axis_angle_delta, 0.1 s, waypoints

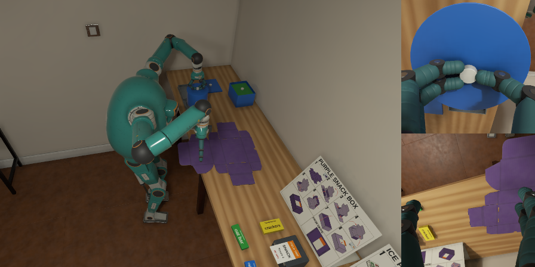R 300 -377 303, 0 0 -100, 0 100 0, 126, tips 0 -75 146, 12 74 147, -12 74 147. L 329 296 164, 6 3 -100, -97 -22 -7, 13, tips 0 17 130, 12 -13 132, -12 -12 131. Base. Camera 202 -1259 1241, 8 72 -69, 100 -6 5

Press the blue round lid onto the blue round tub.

right position: 0.0 0.0 -0.1
left position: -0.4 1.5 -2.0; rotation: -0.26 0.97 0.00 0.4; gripper: 0.0; thumb: 0.0 -1.4 -0.8; index: 0.0 1.3 -0.8; middle: 0.0 1.3 -0.9
base: 0.0 0.0 0.0
